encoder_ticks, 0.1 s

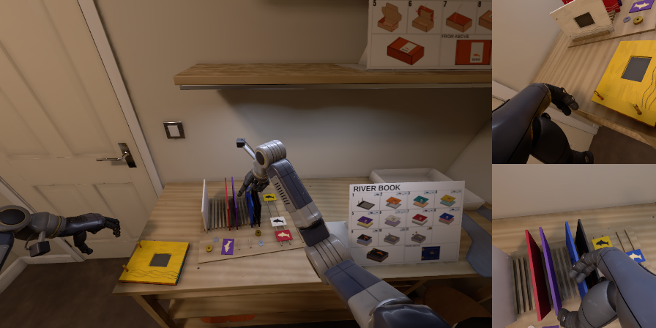R joints 5 56 -27 76 23 -101 72, 604 -54 203, -7 54 -84, 77 -50 -39, 47, tips 15 16 124, 23 78 125, 7 78 125, -10 40 66, -21 39 60. L joints 72 60 -61 69 82 -81 -57, 504 434 117, 0 0 -100, -73 68 0, 63, tips 15 -7 125, 24 -86 126, 7 -86 125, -10 -40 66, -21 -40 59. Torso joints 606. Base. Camera 122 -8 665, 82 -9 -57, -11 -99 0
2103,2687,1740,2918,2313,904,2868,47,15,16,124,23,78,125,7,78,125,-10,40,66,-21,39,60,2868,2736,1349,2832,2985,1121,1397,63,15,-7,125,24,-86,126,7,-86,125,-10,-40,66,-21,-40,59,606,0,0,2048

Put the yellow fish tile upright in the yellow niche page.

2133,2719,1719,2866,2318,945,2743,47,15,16,124,23,78,125,7,78,125,-10,40,66,-21,39,60,2862,2742,1356,2809,2997,1112,1371,63,15,-7,125,24,-86,126,7,-86,125,-10,-40,66,-21,-39,59,606,0,0,2048
